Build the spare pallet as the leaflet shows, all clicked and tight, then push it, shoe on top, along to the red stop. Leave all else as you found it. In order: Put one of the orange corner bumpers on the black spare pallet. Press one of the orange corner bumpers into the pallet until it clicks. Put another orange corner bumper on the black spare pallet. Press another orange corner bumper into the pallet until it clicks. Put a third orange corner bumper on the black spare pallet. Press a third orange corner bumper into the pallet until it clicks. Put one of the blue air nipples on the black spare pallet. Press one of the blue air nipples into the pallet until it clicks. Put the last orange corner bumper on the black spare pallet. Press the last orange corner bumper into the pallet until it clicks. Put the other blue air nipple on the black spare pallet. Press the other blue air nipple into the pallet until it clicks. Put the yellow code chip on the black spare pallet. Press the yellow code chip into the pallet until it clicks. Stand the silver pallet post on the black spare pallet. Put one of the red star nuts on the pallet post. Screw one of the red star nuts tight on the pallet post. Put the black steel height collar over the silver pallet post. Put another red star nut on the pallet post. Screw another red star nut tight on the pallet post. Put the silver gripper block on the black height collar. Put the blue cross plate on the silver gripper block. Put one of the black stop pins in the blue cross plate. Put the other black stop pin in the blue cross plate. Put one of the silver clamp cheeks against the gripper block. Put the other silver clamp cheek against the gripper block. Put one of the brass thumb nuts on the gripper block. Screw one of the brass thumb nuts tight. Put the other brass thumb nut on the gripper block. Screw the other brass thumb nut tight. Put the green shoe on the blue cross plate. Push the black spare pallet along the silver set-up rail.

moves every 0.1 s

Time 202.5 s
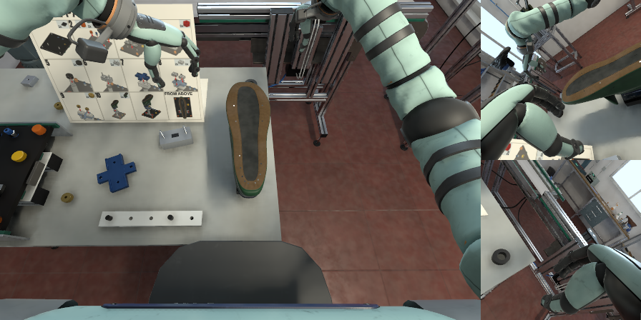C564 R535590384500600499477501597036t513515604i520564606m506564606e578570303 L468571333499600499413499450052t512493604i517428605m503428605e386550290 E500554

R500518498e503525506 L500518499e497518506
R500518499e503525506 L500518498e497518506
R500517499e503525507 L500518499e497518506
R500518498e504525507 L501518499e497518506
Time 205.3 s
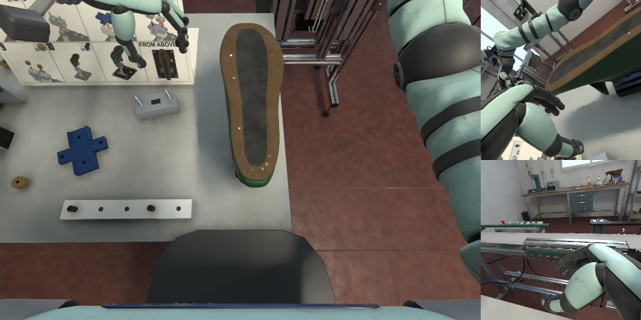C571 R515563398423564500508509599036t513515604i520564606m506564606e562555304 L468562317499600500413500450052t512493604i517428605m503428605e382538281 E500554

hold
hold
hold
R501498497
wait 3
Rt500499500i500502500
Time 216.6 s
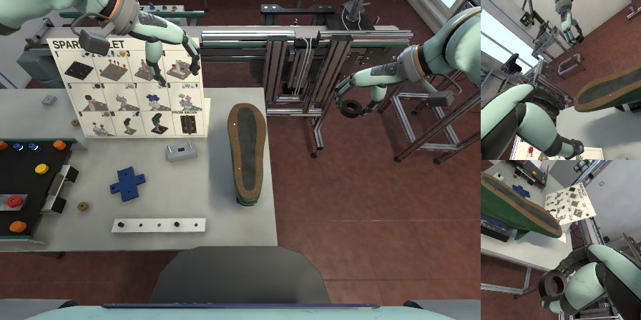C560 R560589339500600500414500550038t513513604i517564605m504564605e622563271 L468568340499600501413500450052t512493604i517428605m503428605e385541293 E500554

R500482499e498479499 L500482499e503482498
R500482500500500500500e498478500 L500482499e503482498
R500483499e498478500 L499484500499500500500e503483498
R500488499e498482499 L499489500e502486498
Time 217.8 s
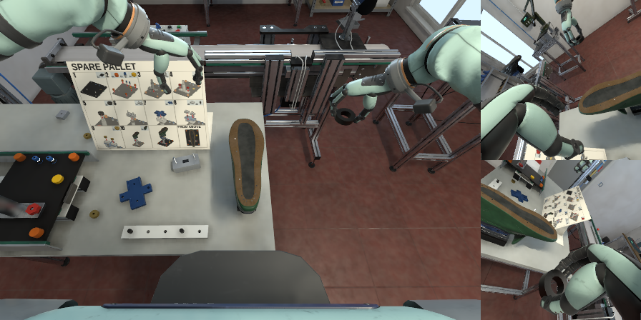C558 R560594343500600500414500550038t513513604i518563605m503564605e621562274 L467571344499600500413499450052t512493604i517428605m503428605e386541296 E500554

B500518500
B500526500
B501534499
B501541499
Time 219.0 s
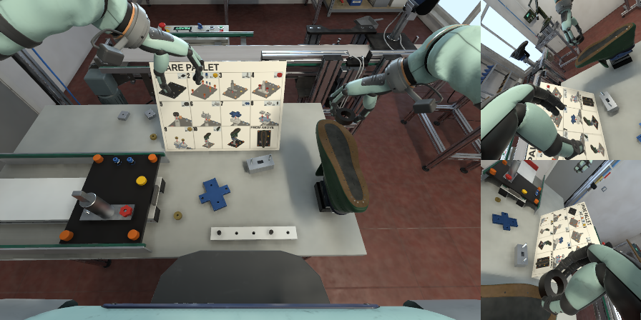C558 R560593343500600500414500550038t513513604i518563605m503564605e626562274 L468572344499600500413499450052t512493604i517428605m503428605e390541296 E500554

B500567499
B500565499
B501561500
L501498499 B501556500
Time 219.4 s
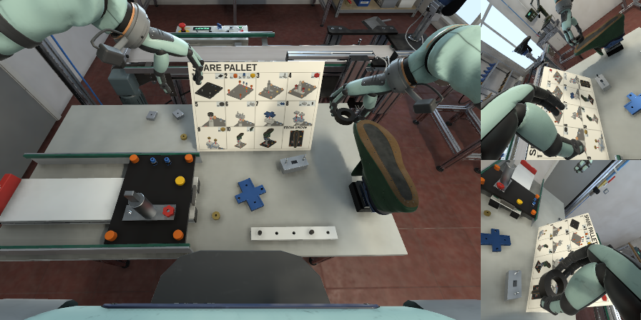C558 R560593343500600500414500550038t513513604i518563605m503564605e626562275 L468572344500600500413500450052t512493604i517428605m503428605e390541296 E500554

B501551499
B501545499
B500538500
B500531500
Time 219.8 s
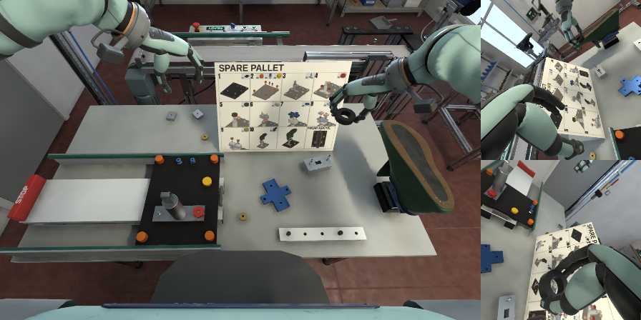C558 R561593343501600500414501550038t513513604i518563605m503564605e625561274 L468572344500600500413500450052t512493604i517428605m503428605e389541296 E500554

B500523500
B500514500
hold
hold
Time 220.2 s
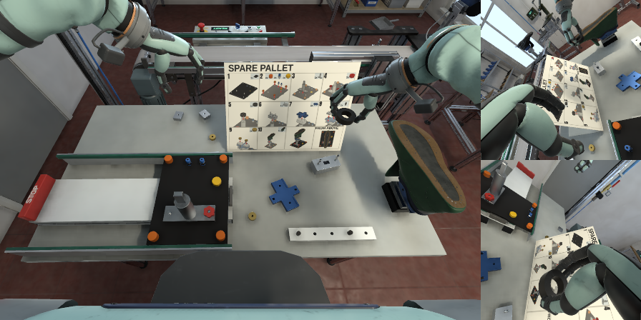C558 R561593343500600500414501550038t513513604i518563605m503564605e623561274 L468572344500600500413500450052t512493604i517428605m503428605e388541296 E500554

hold
hold
hold
hold
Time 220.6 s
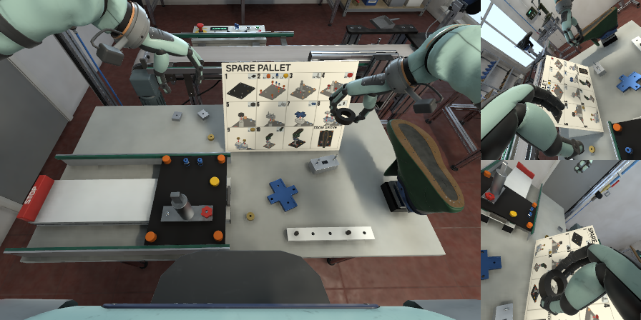C558 R560593343500600500413500550038t513513604i518563605m503564605e622561274 L468571344499600500413499450052t512493604i517428605m503428605e386541296 E500554

hold
hold
hold
L509508496500501500500t500498500i500502500m500502500
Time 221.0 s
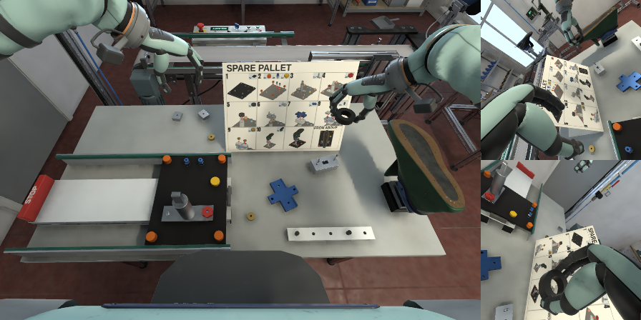C558 R560593343500600500414500550038t513513604i518563605m503564605e622561274 L468572344499600500413499450052t512493604i517428605m503428605e386541296 E500554

L518519492500502500500t500495500i500505500m500505500
L525529490500504500500
L529538489500506500500t500495500i500505500m500505500
L530543488500507499500t500496500i500505500m500505500
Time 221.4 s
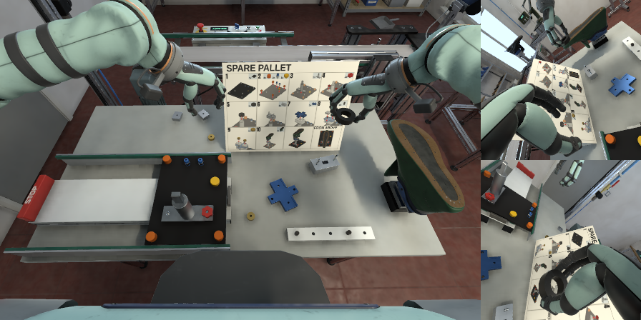C558 R560593343500600500414500550038t513513604i518563605m503564605e622561274 L480587340499600499410499457041t512488604i517434605m503434605e392549301 E500554

L528546489501508499500t500496500i500505500m500505500
L525548490501509500500t500496500i500505500m500505500
L522549490500509500500t500496500i500505500m500505500
L518551492500509499500t500496500i500505500m500505500
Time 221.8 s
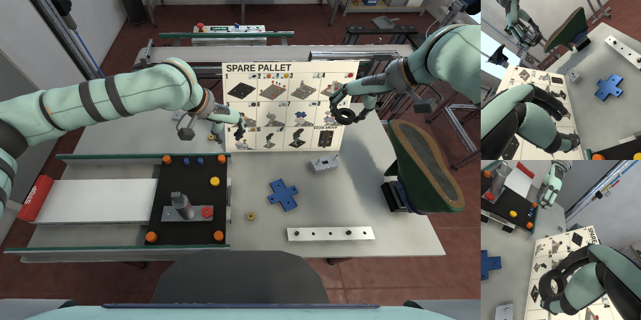C558 R560593343500600500414500550038t513513604i518563605m503564605e622561274 L491610336499600499405499470031t513483604i517440605m503440605e400564304 E500554

L515552493501509499500t500496500i500505500m500505500
L511552494501507499500t500496500i500505500m500505500
L507550496500506499500t500496500i500505500m500505500
L503541498500505500500t500496500i500505500m500505500
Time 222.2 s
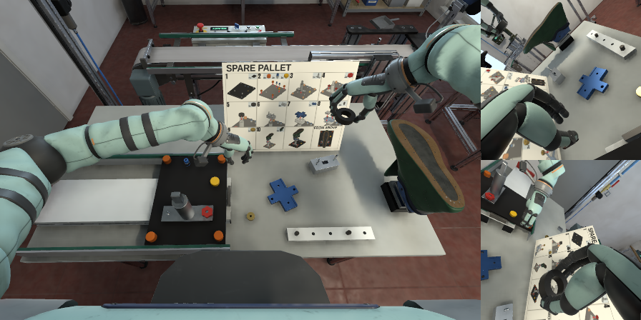C558 R560593343500600500414500550038t513513604i518563605m503564605e622561274 L496633334500600499402500480021t513479605i517446605m503446605e406579302 E500554

L501529499t500495500i500505500m500505500
L499515498501501500500t500495500i500505500m500505500
Lt500495500i500505500m500505500
L499499499t500495500i500505500m500505500
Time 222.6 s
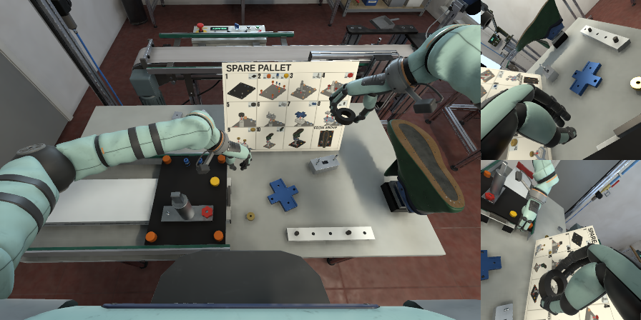C558 R560593343500600500414500550038t513513604i518563605m503564605e622561274 L496639334500600500402500482009t513474605i517452605m503452605e408584300 E500554

Lt500495500i500505500m500505500
Lt500495500i500506500m500506500
L498500499t500495500
L495508499t500495500
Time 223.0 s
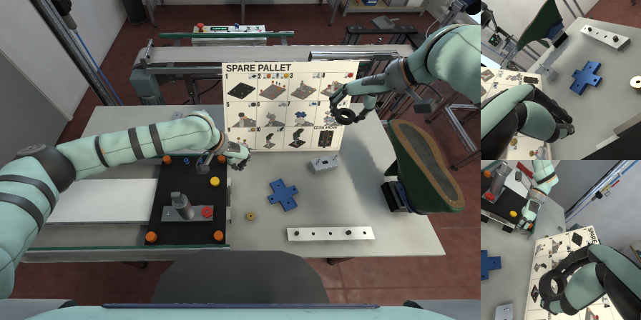C558 R560593343500600500414500550038t513513604i518563605m503564605e622561274 L496640334500600500402500482000t513468605i517457606m503458606e408584300 E500554

L491515499t500495500
L489516499t500495498i500504498m500502499
L488514499t502484493i499511495m501505497
L487508499t502484493i499512495
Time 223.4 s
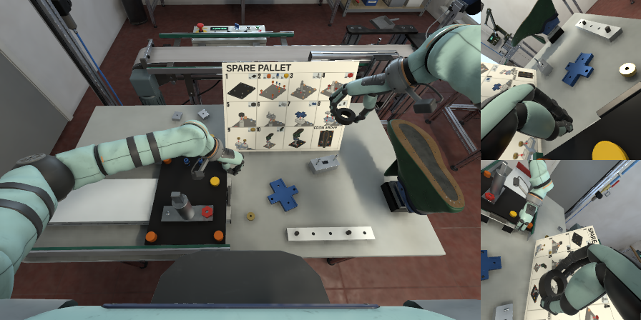C558 R560593343500600500414500550038t513513604i518563605m503564605e622561274 L491647334500600500402500482000t512464604i517458605m504460605e407587297 E500554

L486501499t501490496i499507497m500502498
L485499499t501498499i500502499m499500500
L480500499t500501500
L472500499i500504499m500501500
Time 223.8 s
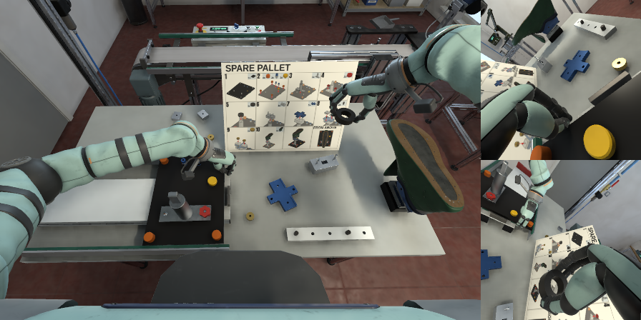C558 R560594343500600500414500550038t513513604i518563605m503564605e621561275 L484646334500600500402500482000t513457601i518453607m503457606e401586295 E500554

L464501499t501492495i499515494m501506497
L459502499500499500500t503483489i497528486m502515492
L458502499t504480486i494530483m502519490
L458502499i492525485
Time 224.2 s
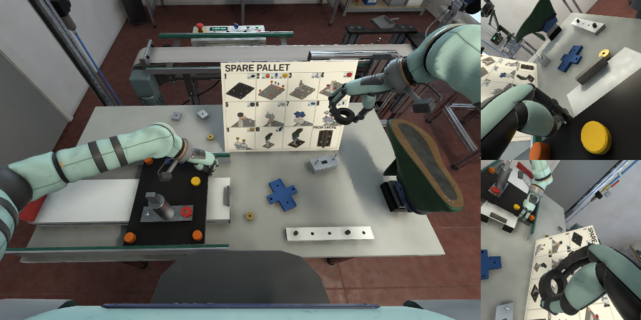C558 R559593343500600500413500550038t513513604i518563605m503564605e621561275 L470647334501600500402501482000t512449597i518460604m503457606e392584289 E500554

L460500500t505485489i495525485
L463499499t505484489
L463499499
L461500500
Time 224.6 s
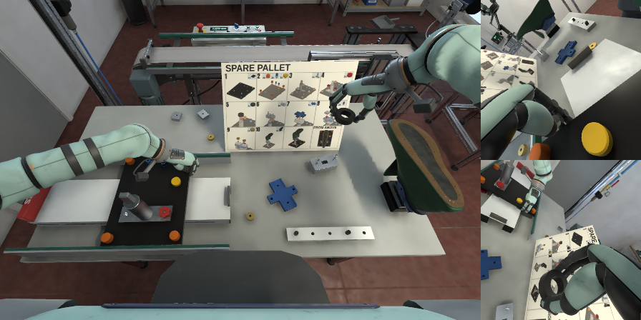C558 R560594343500600500414500550038t513513604i518563605m503564605e621561275 L455647334501600500402501482000t512449597i518460605m503457606e383581283 E500554

L459500500
L459500499t504488492i497521487m502515491
L460500499t503494497i498516490m501512493
L463500500t502501502i499511493m501509495
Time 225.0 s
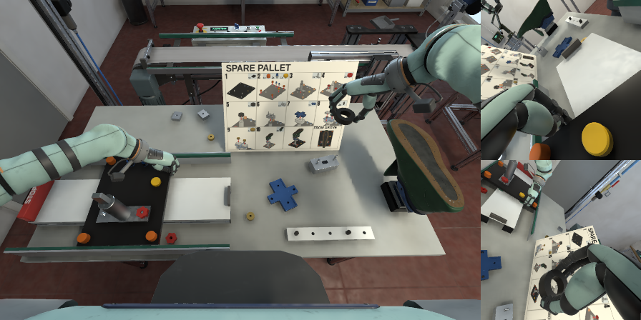C558 R560593343500600500413500550038t513513604i518563605m503564605e621562275 L441647334501600500402501481000t512449597i518460604m504457606e378578277 E500554

L466500500t500508506i501506496m500506497
L471499500t500515509i502501498m500504498
L476500500t500515507i503503497
L480500500
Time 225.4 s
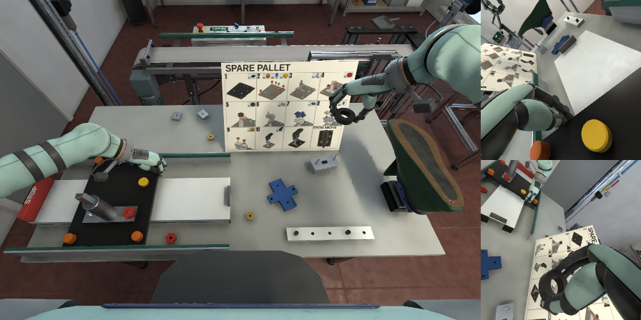C558 R560594343500600500414500550038t513513604i518563605m503564605e621562275 L431647334501600500402501482000t513452601i522457604m502455608e375577273 E500554

L482500499t500497498i496513494m502512494
L487500499t502485489i495520490m502517491
Lt504480484i496525486m502519489
Lt506480484i500526485
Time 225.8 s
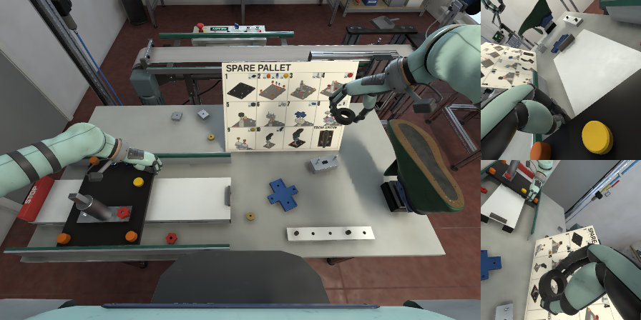C558 R560593343500600500413500550038t513513604i518563605m503564605e621562275 L429647334501600500402501481000t511452600i517460604m502457607e374576272 E500554

hold
Li498523486
Lt506481486
Lt506480486i497521488
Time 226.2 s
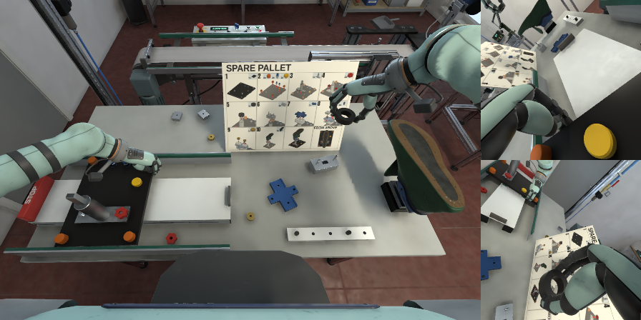C558 R560593343500600500414500550038t513513604i518563605m503564605e622561274 L429647334501600500402501481000t511452599i517463603m503459606e374576272 E500554

hold
Li497521487
Lt504486492i498517489m502513493
Lt503492497i499513492m501511495
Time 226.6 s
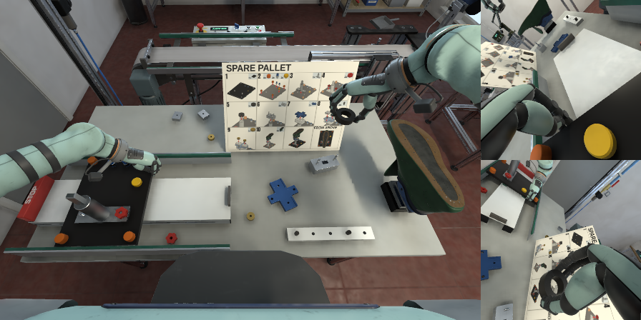C558 R560593343500600500414500550038t513513604i518563605m503564605e622561275 L429647334501600500402501481000t511453600i517463604m503459606e374576272 E500554

Lt502499501i500508494m501508496
Rt502517497i498489498m501493497 Lt500507505i502502497m500505498
Lt500509505i503499499m499505498
Lt501509504i505500500
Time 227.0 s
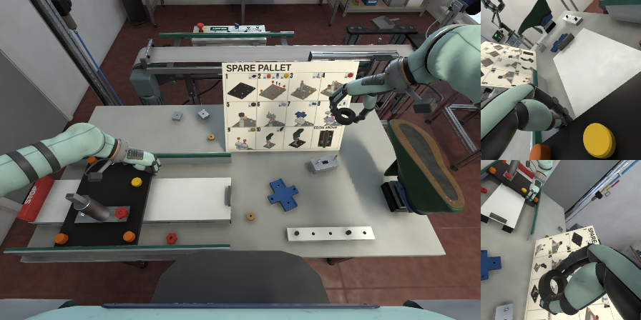C558 R560593343500600500414500550038t514513604i517563605m503564604e622561275 L429647334501600500402501481000t511454602i520461602m502458607e375576272 E500554

hold
hold
Lt498507502
hold
hold
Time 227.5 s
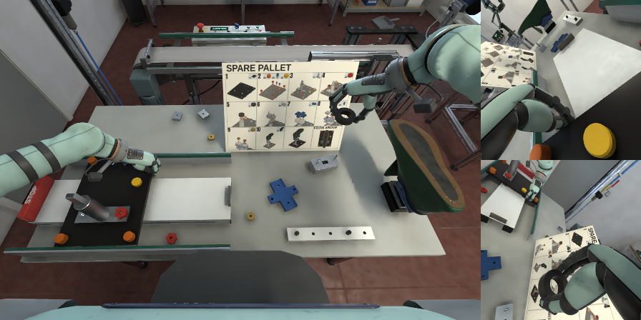C558 R560593343500600500414500550038t514513604i516563605m503564604e622561275 L429647334501600500402501481000t512456603i521462603m502459607e375576272 E500554

L508497499t499501500i498503499m502506497
L517492498t500495496i496509496m502508495
Rt500517497m501494499 L520481496t500503499i498500500m500499498
L517471494t500519502i501486503m500485500
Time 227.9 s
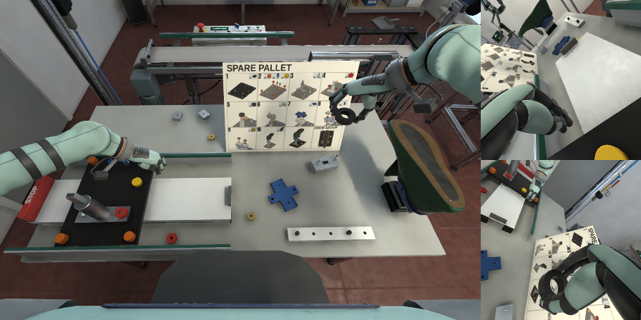C558 R560593343500600500414500550038t514513604i516563605m504564604e622561275 L435643334500600500402500481000t510455601i516462603m502459606e375574274 E500554

L513470493t502529504i502477503m500476501
L510475495i501474503m500480501
L505486497t502524502i500479501m501486499
Li499490500m501493499
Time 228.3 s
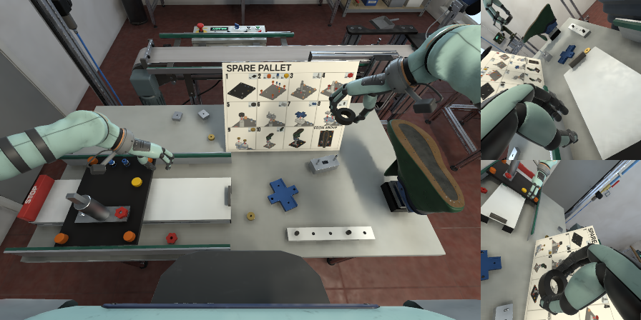C558 R560593343500600500414500550038t513513604i516564605m504564605e622561275 L439633332500600500402500481031t512482605i519438605m502438606e373569274 E500554

Lm501496499
hold
Rt499517497i501489498
Li500499500
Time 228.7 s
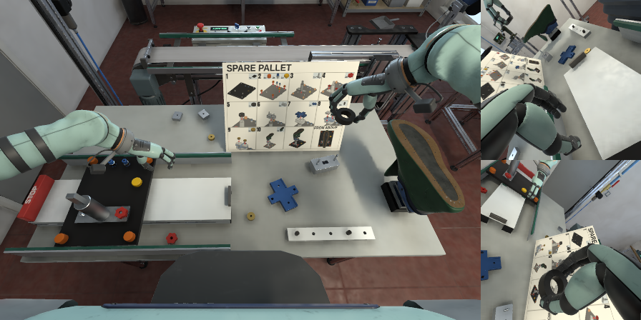C558 R560593343500600500414500550038t513513604i517564605m504564605e622561275 L439634332500600500402500481041t512487604i518434605m503434605e373569274 E500554

Lt500504501i500495501m500497500
Lt500511501i501487501m501491501
Lt500518500i501484500m502483501
Lt501519499i502485499m502480500
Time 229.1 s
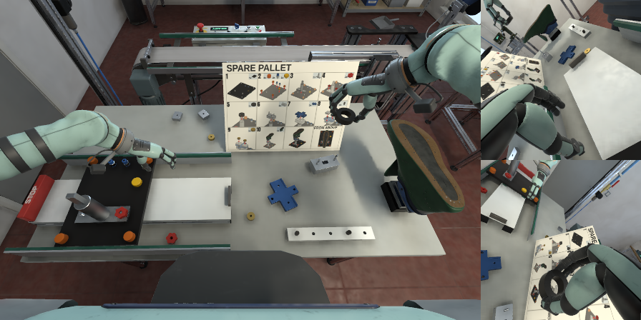C558 R560593343500600500414500550038t512513604i518563605m504564605e622562275 L439634332500600500402500481060t512497605i519422607m504426606e373569274 E500554

Lt501514498i501489498m501484499
Li501493498
Rt502517497 Lm500497499
hold
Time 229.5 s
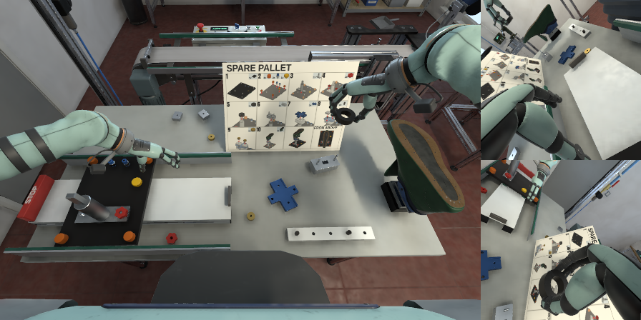C558 R560593343500600500414500550038t512513604i518563605m504564605e622562275 L439634332500600500402500481081t513510603i520412605m505411605e373569274 E500554

L500496499
L500488499
L500480499
L500472498
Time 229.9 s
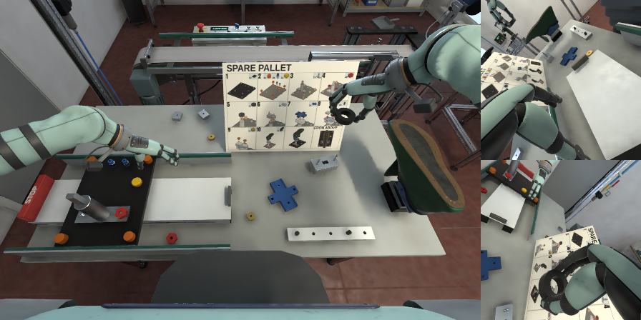C558 R560593343500600500414500550038t512513604i518563605m504564605e622561275 L439629332500600500402500481081t513511603i520413605m505411605e372566274 E500554

L500467499
L500467499
L500469499
L500476499
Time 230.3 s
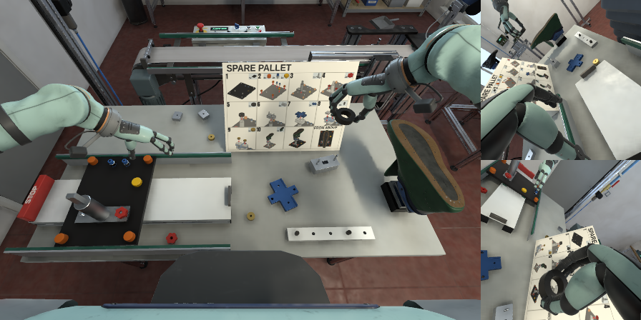C558 R560593343500600500414500550038t512513604i518563605m504564605e622562275 L439615332500600500402500481081t513511603i520413605m505411605e371559274 E500554

Rt503517497i499489498m500493498 L500483499
L500491499
hold
hold
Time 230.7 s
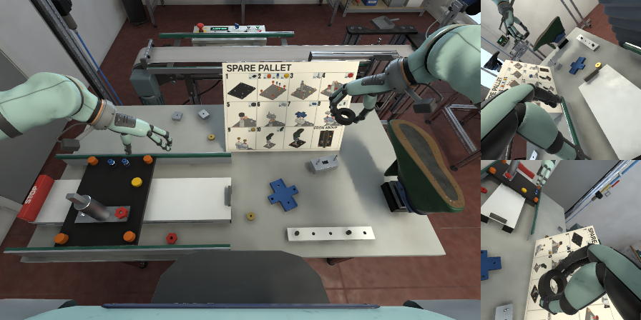C558 R560593343500600500414500550038t514513604i518563605m504564605e622562275 L439611332500600500402500481081t513511603i520413605m505411605e370556274 E500554

hold
L502500495499502500500
L508507481495507501500e502509502
L515515462491515502500e505524501
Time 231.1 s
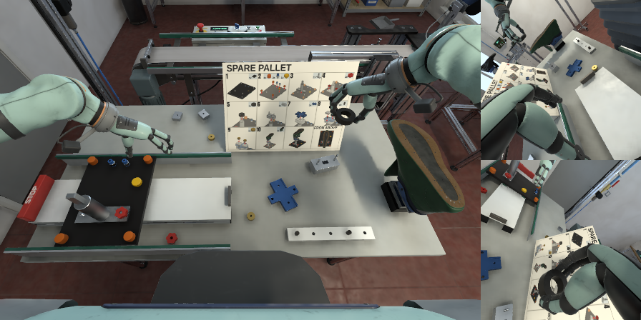C558 R560593343500600500414500550038t514513604i518563605m504564605e622561275 L441613328500600497401499486081t513511603i520413605m505411605e371558274 E500554

Rt500517497 L520519444488524502500e508538499
L518519435487529501500e511547494
L513516435489530500500e513552488
L507511444494527500500e514549483
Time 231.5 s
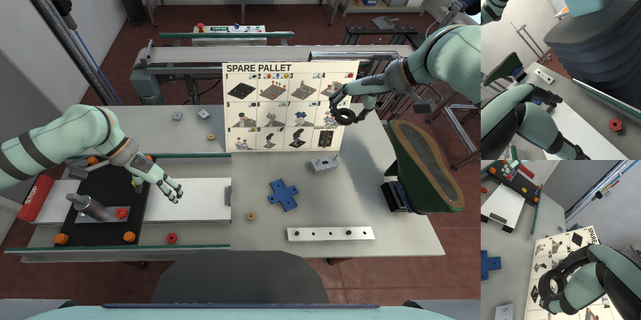C558 R560593343500600500413500550038t514513604i518563605m504564605e622562275 L448621301493598481404499527081t513511603i520413605m505410605e374577270 E500554

L502508457497522499500e514541482
L499505472499516499500e511528486
L499502486500508500500e507515493
hold
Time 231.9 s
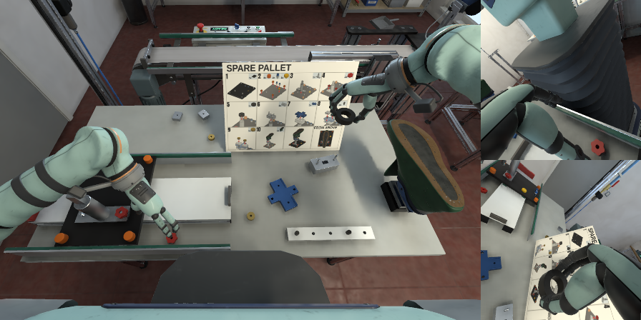C558 R560593343500600500414500550038t514513604i518563605m504564605e622562275 L448624289490598482413500549081t513511603i520413605m505410605e379590264 E500554

hold
L500510499t500498500i500501500m500502500
L500521498500501500500t500493501i500506500m500508500
L499529498t500488501i500510500m500513500
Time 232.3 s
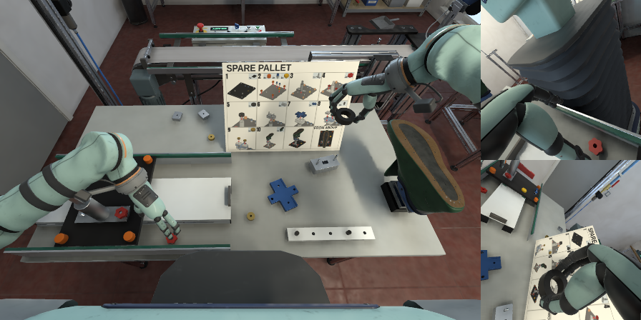C558 R560593343500600500414500550038t514513604i518563605m504564605e622562275 L448629288490598482413500550081t513508604i520416606m505413605e380593262 E500554

L500535498t500485501m500513500
L500537498t499487500i500509499m500512500e515523486
L500535499t499488500i500511500m500512500e516521486
L500529499t500491500i500505500m500505500e513515490
